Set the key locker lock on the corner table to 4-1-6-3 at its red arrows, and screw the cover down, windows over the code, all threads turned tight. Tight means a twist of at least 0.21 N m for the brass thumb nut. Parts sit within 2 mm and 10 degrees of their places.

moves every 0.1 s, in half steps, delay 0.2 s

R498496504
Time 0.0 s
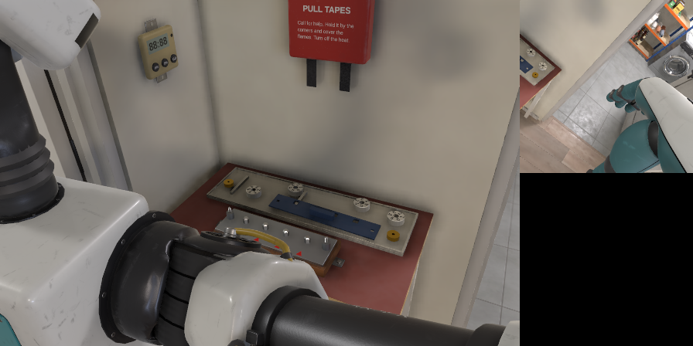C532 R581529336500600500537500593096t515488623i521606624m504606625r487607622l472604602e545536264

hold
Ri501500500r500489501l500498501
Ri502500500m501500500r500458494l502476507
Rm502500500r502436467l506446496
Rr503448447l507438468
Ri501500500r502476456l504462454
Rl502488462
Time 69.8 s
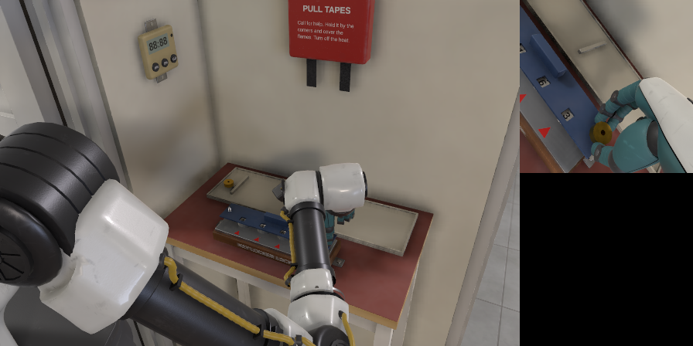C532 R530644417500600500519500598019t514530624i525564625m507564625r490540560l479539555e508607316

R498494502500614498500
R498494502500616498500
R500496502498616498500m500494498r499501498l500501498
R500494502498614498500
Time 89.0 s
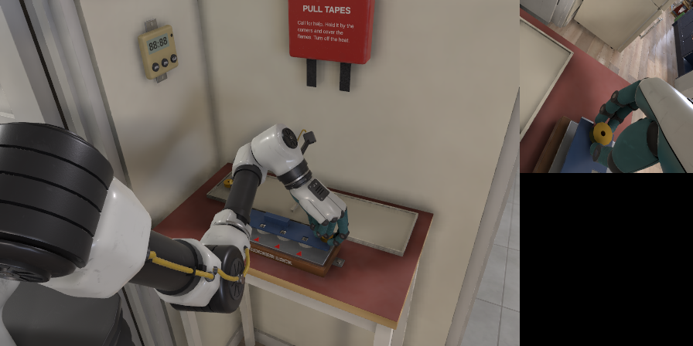C532 R530645417500600500584500446019t515529624i524564625m506562625r490543556l478542551e477610357

R500494498500388500500t500496500i500505500m500505500
R498496498500388500500t499494500i500507500m500509500r500498502l500499502
R498496498500384500500t499494500r500499504l501498505
R498496498500386498500r500497505l500499504
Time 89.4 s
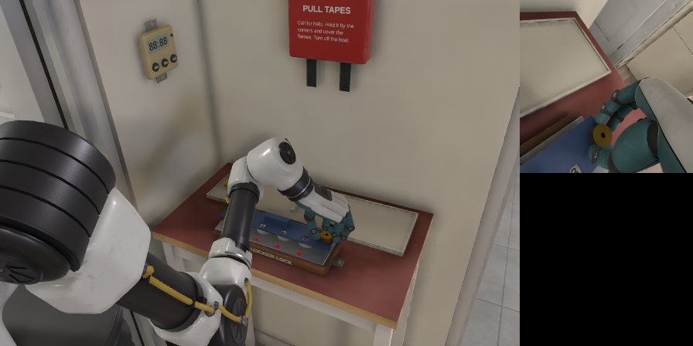C532 R530645417500600500600500506025t516525624i524567625m506565625r490543556l478542551e479617342

R496496498502388500500t500499500r500499506l500499503
R496496500500390502500t500501500l500500502
R496496500500394502500r500501503
R498496500500398502500r500500502l500500502
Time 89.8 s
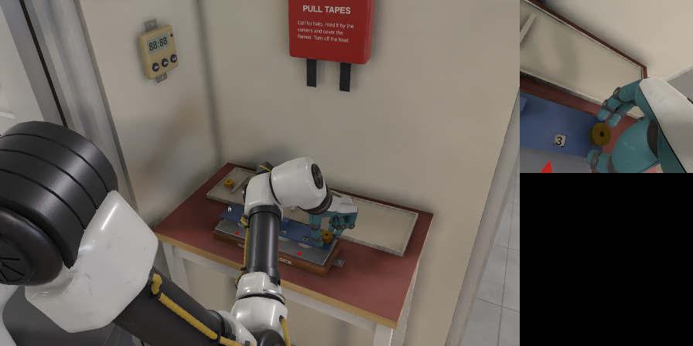C532 R530645417501600499563500578037t515520624i524572625m506573625r490540562l478540555e494615323

R498498500500402502500r500500502
R500496500502406502500l500500502
R500496500502408502500
R500496500500408500500
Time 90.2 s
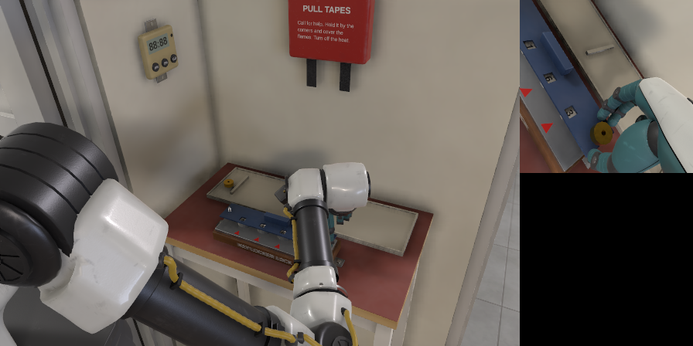C532 R530645417501600499493501600036t515521624i524572625m506573625r490540565l478540557e513604317

R498496500500406500500l501500501
R498496502498402502500
R498496502498396502500
R494494500500418502500
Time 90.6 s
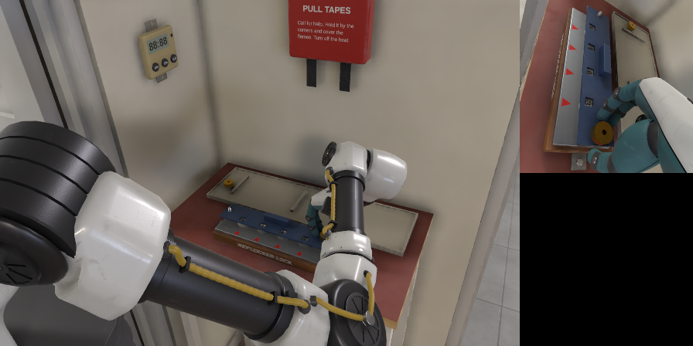C532 R530645417501600500439501579036t515521624i524572625m506573625r490540566l478540559e516598328

R494494498500462502500
R498494496498490500500
hold
Rt500502500i500499500
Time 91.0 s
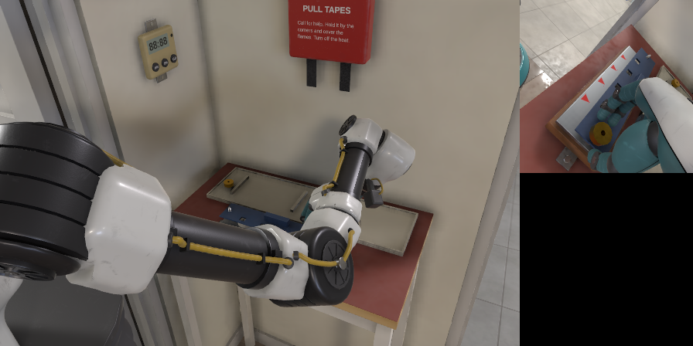C532 R530645417500600501404500528036t515521624i524572625m506573625r490540566l479540559e512595347

R496498498500510500500t500512500i500488500m500489500
R496498498500526500500t500512500
R498498496500552498500t500512500i500488500m500488500
R500496496500580498500t501502499i499499499m500501500
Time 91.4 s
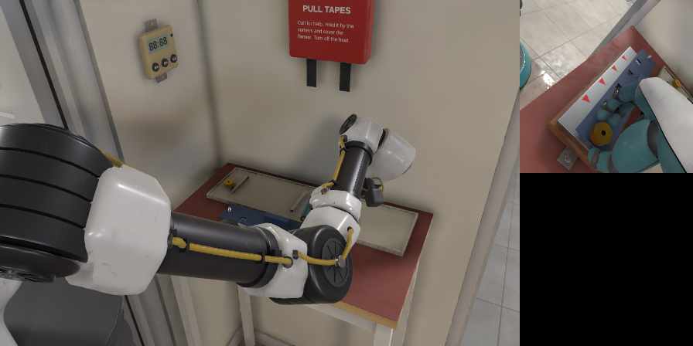C532 R530645417500600500404500528035t515522624i524571625m506572625r490540566l479540559e512595347

R500498496500596500500t502509497i498496498m500499498r500500498l500500498
R498498496500596502500t503515494i498493496m500496496r500500497
R496496498502592500500t503515495i498491497m500493497l500500497
R496496500502592500500t503516495i498488497m500491497r500500497
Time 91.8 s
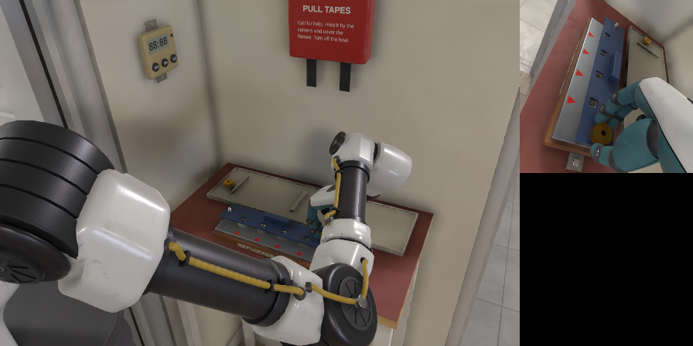C532 R530645417501600499432501573021t514529625i524565626m506565625r490540566l479540559e516598329

R496494500502590500500r500500497l501501498
R496494500502592498500m500493498l501501498
R498496500500598498500r500500497l500501498
R498496500500604498500
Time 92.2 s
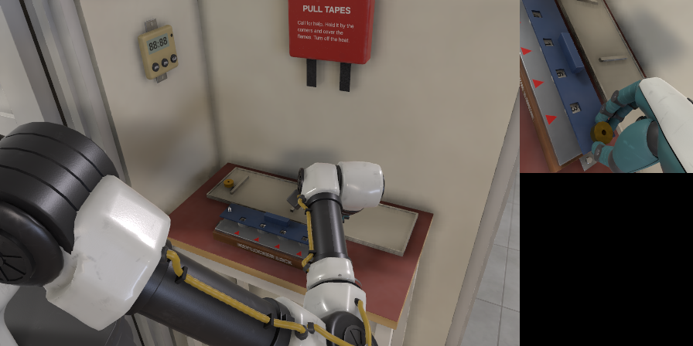C532 R530645417499600499491501600019t514531624i524565626m506564625r490540562l479540556e513603316

R498496502500610498500t504516495r500500497l500500498
R500496502500612498500
R500496502498616498500r499501498l500501498
R500496500498616498500
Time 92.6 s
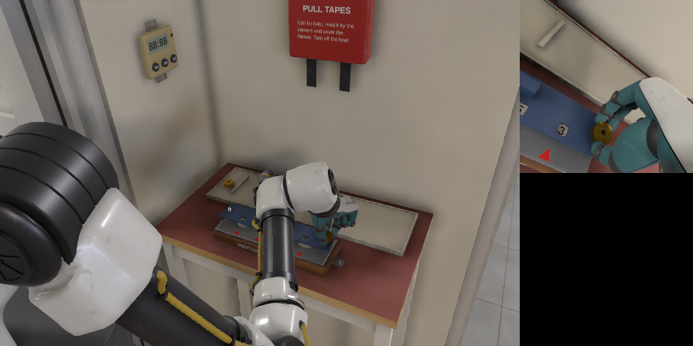C532 R530645417499600500561500579019t514530624i524564626m506564625r491540559l479541554e495615321

R500496500498616498500
R500496500498614498500i499490497r500501499l500500499
R500494500496614498500
R500494500496600498500
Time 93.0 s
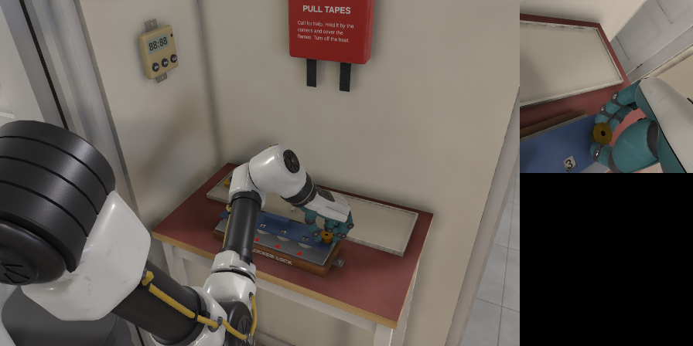C532 R530645417499600501600501507019t515529624i524564626m506563625r490541557l478542552e479617341

R500494500498558498500i498492497m499496498r500502499
hold
R500494498500504500500
hold
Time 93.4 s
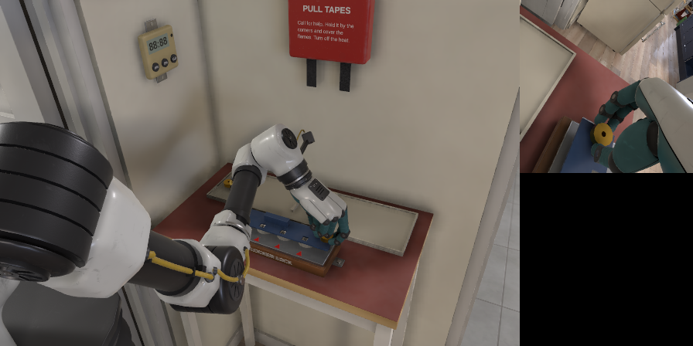C532 R530645417500600500584500446019t514529624i525563625m506563625r490542556l478542551e477609358

hold
R500494498498484498500t503512497i499494499m500497499
R500494498498464498500t501503500i500499500m500499500
R500494498500432500500t500499500i500501500m500502500
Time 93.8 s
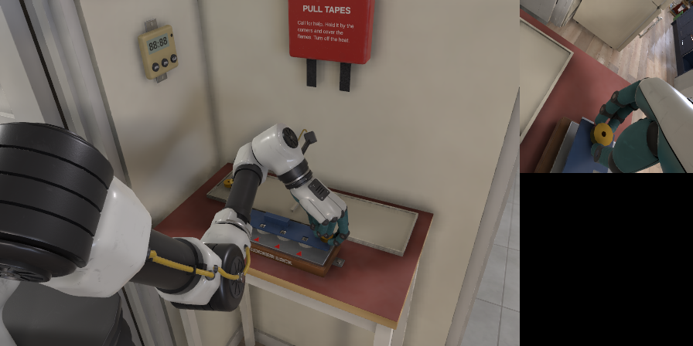C532 R530645417500600500582500443019t514529624i524563625m505563624r490543556l478542551e477609358

R500496498500402500500t499497500i500503500m500504500
R500496498500390500500t499494500i500507500m500507500r500499501l500500501
R498496498500388500500t500494500i500508500m500508501r500498504l500499504
R498496498500386500500t500494500i500505500m501505501r500499503l500499503
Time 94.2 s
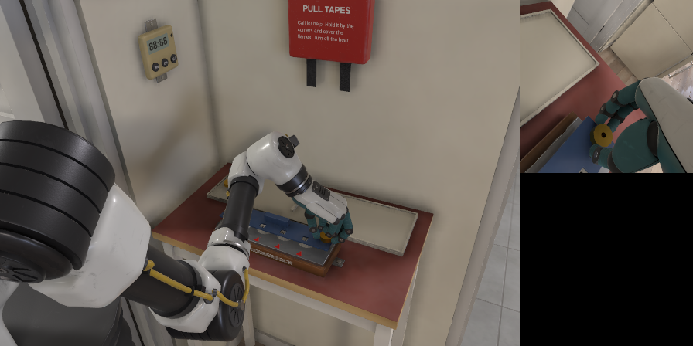C532 R530645417500600500597500476022t515527625i524565625m505564625r490543556l478542551e477615347

R496496498500386500500t501498500r500498506l501498505
R496496498500386500500t501500500m501501500r500499504l500500503
R496496500502390500500r500500504l500500503
R498496500500394502500r500500503l500500502
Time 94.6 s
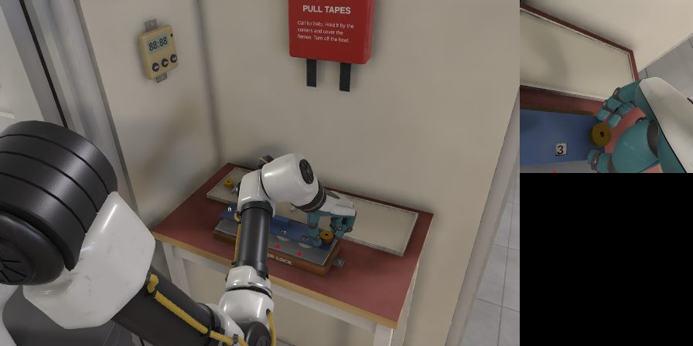C532 R530645417500600499578500563037t514520625i524572626m506572625r490542560l478540555e489617327

R498496500500400502500
R498496500500402502500r500500502
R498498500500406502500r500500502l501500501
R500496500500408502500
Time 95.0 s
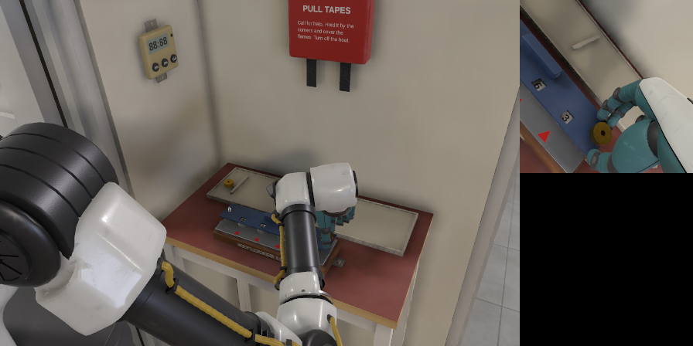C532 R530645417501600499510501599036t515521625i524572626m507572625r490541564l478540558e509606316

R500496500500408502500r500499501
R500496502500408502500l500499501
R498496502500402502500
R498496500498396502500
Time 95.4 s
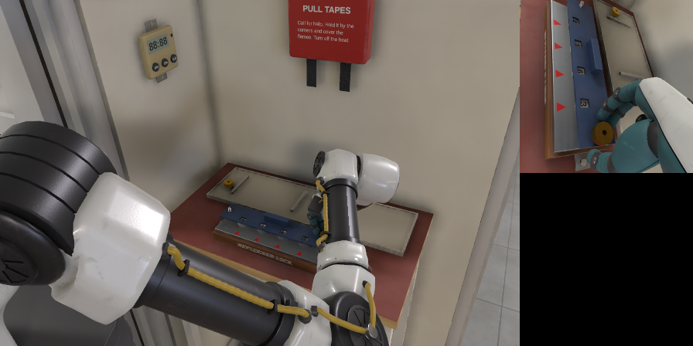C532 R530645416501600499446501584036t515521625i524572626m507572625r490541566l479540559e517599324

R494494500498418502500
R492492501500460502500
hold
hold
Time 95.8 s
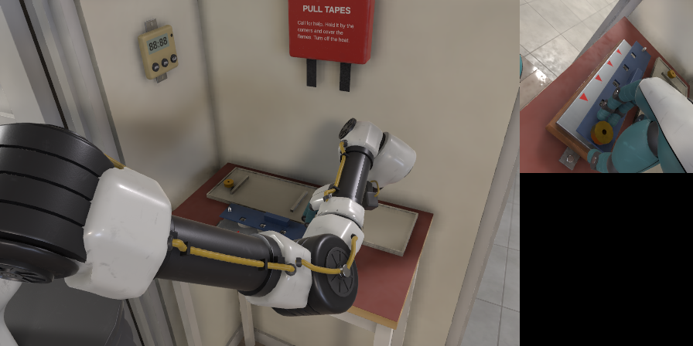C532 R530645417500600500405500532036t515521625i524572626m507572625r490540566l478539560e512596346

hold
hold
R498498500498516500500t500508500i500492500m500493500
R498498500498536500500t500513500i500487500m500488500
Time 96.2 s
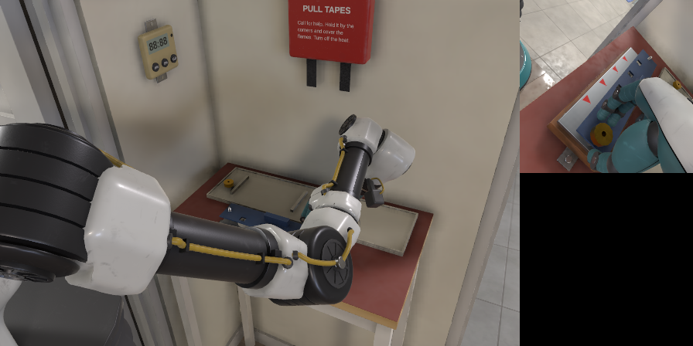C532 R530645417500600500404500527036t515521625i524572626m507572625r490540566l478539560e512595347

R500498496500564498500t500512500i500487500m500488500
R500496496500588498500t500508500i500498500m500496500
R498496494502598500500t501505498i498496498m500500498r500500499l500500499
R498498496502594500500t503511496i498493497m499496497r500500497l501500497
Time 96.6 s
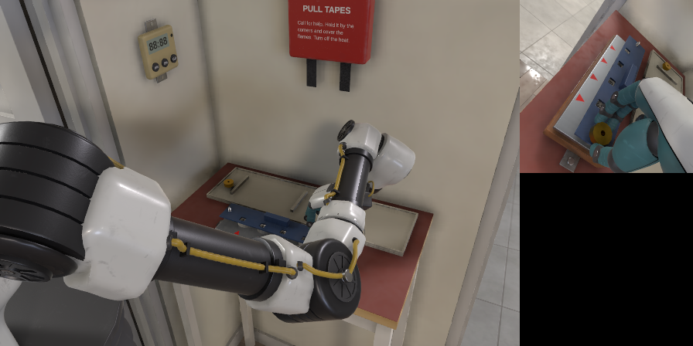C532 R530645417500600499414501550020t514528625i525564627m507564626r490540566l478539560e514597339

R496498498502590500500t504516494i498489496m499492496
R496496500502592500500t504515495r500500497l501501497
R496496500502592498500t504516495i498488497m500491497r500500497l501501497
R496494500500596498500r500500497
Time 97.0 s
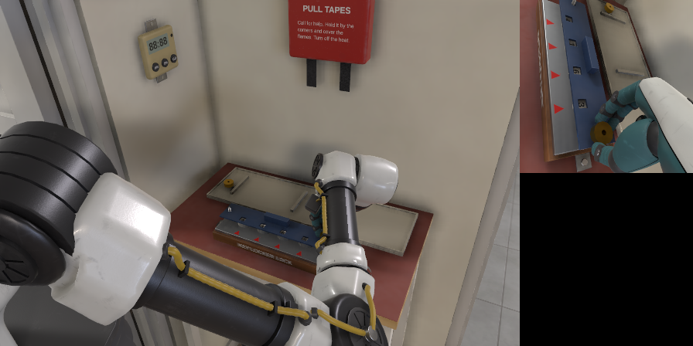C532 R530645417500600499466501594019t514530624i524565626m506565625r490540564l479539557e516600320

R498494500500600498500r500500497l500500498
R498496500500606498500i498488496r500500497l500500498
R498496500500610498500
R498496500500612498500t503517495r500501497l500501498
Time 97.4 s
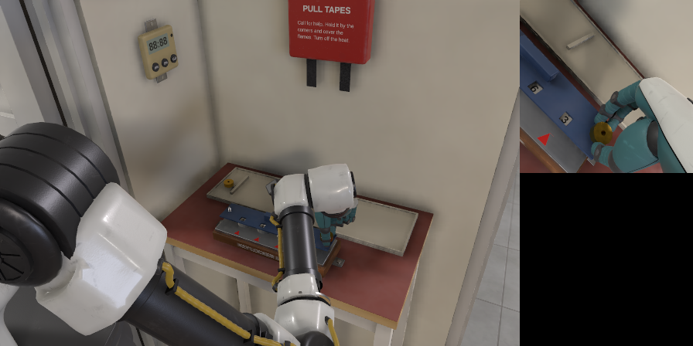C532 R530645417499600499534501594019t514530624i524564626m506563625r490540561l479540554e504610317

R498494500498616498500
R498494500498616498500
R498496502498614498500
R498494502498614498500m500494498r499501499l500501499
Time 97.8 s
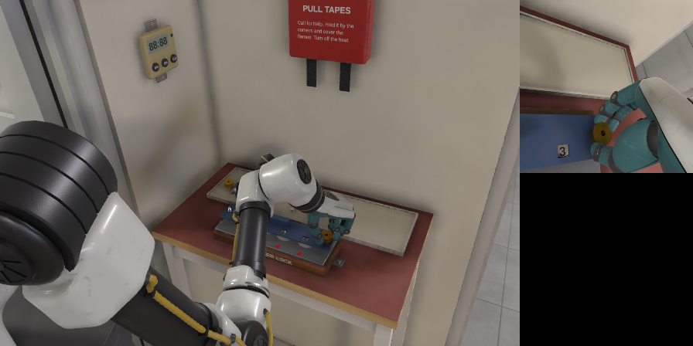C532 R530645417499600500592501540019t515529624i525563626m506562625r491540558l479541552e484618333

R500494500498614498500
R500494500498586498500
R500494500498542498500t505519494i498491497r500502499
hold
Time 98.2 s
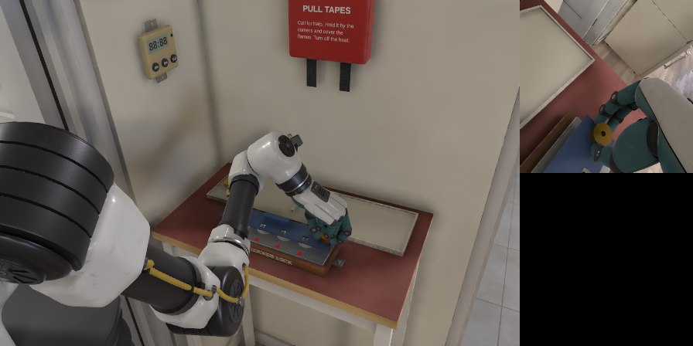C532 R530645417499600501591501459019t514529624i524563625m507562625r490541557l478542551e477612354

hold
R498496498500500500500
Rt506519494m499494497
hold
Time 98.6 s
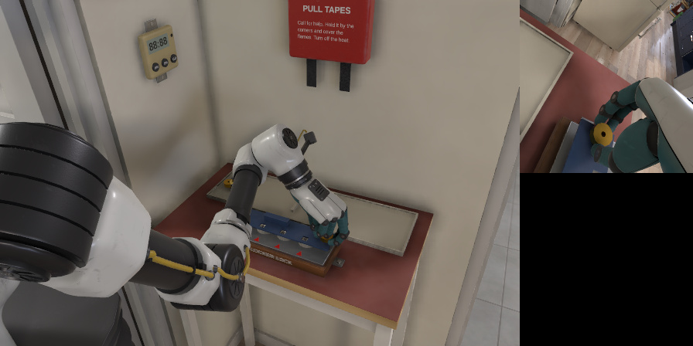C532 R530645417500600500582500443019t513529624i524563625m507562625r490543556l478542551e477609358

hold
R498496498
hold
hold
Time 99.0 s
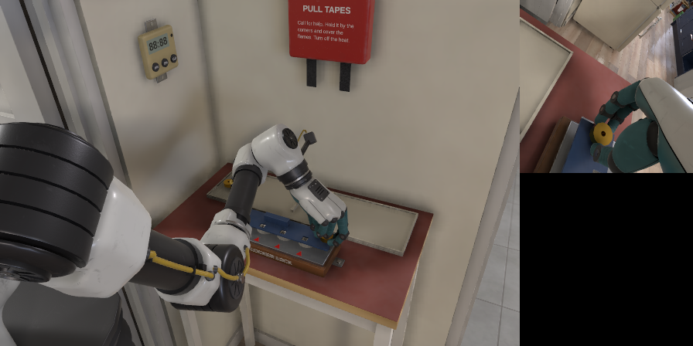C532 R530645417500600500582500443019t515529624i524563625m506562625r490543556l478542551e477609358

hold
R500494500498484500500t504517495m500495498
R502494500498464500500t502508498i499496499m500498499
R502494500500432500500t500499500i500501500m500501500
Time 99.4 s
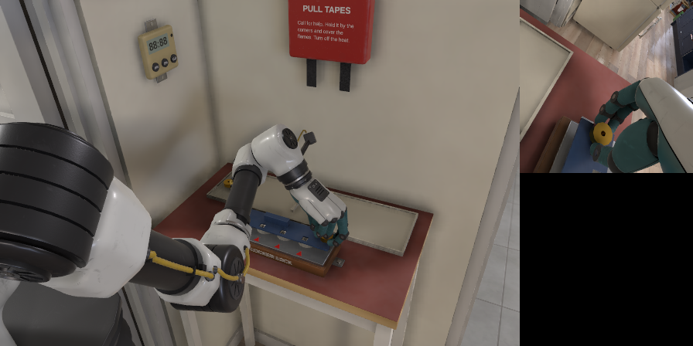C532 R530645417500600500582500443018t515529624i524563625m506562625r490543556l478542551e477609358

R500494500500402500500t499498500i500503500m500503500
R500494500500390500500t500496500i500505500m500505500
R500496498500386498500t499493500i500509500m500509500r500499502l500499501
R498496498502386500500t499493500i500506500m500508501r500498506l501498505
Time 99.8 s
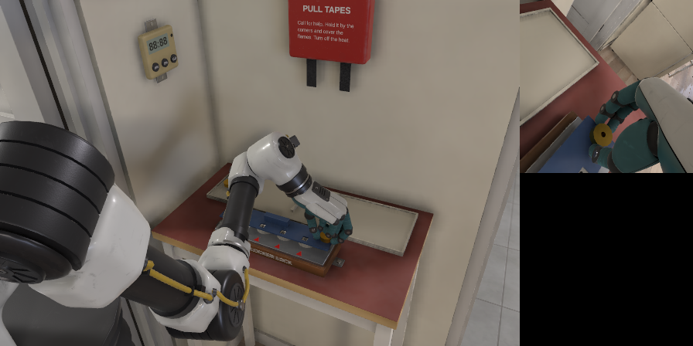C532 R530645417499600500599501486022t516527625i524565626m506563625r490543556l478542551e477615347

R496496498500386500500r500499505l500499504
R496496498500388500500t500499500m501502500r500499503l500499503
R496496500502390500500t500502500r500500502l500500502
R496496500500394502500r500500502
